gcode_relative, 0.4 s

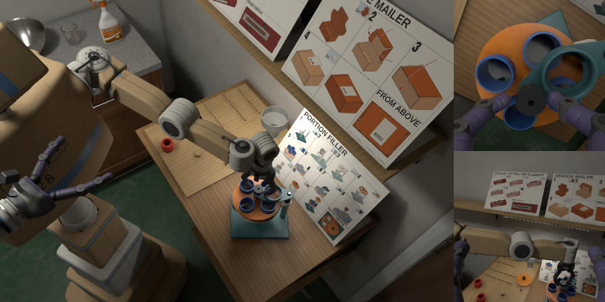R 284 -26 669, 18 98 -7, 98 -18 1, 126, tips 0 -74 146, 0 74 147. L 551 315 228, 0 0 -100, 100 3 0, 40, tips 0 28 146, 0 -28 147. Base. Camera 734 -254 1289, -27 51 -82, 89 46 0

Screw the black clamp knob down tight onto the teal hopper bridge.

T2 G91 G1 X1.4 Y-0.7 Z0.2 A0.0 B0.1 C-0.3 S28.3
T2 M100 (thumb) 0.0 -7.6 0.0
T2 M100 (index) 0.0 6.9 0.0
